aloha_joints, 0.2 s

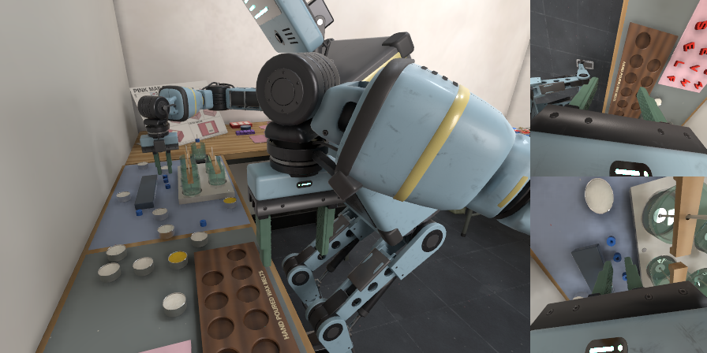R joints 122 51 -86 99 -91 93 -42, 542 -280 45, -1 0 -100, -100 0 1, 22. L joints 140 87 -80 131 -72 108 -43, 344 390 163, 0 0 -100, 100 -1 0, 70. Torso joints 294. Base. Camera 467 688 408, -25 -88 -40, -96 28 -2
[2.442, 1.516, -1.402, 2.289, -1.256, 1.890, -0.752, 0.63, 2.128, 0.883, -1.504, 1.727, -1.582, 1.615, -0.725, 0.20, 0.294, 0.000, 0.000, 0.000]

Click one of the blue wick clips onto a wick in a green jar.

[2.442, 1.515, -1.401, 2.289, -1.256, 1.890, -0.752, 0.63, 2.124, 0.882, -1.505, 1.725, -1.586, 1.611, -0.726, 0.20, 0.294, 0.000, 0.000, 0.000]
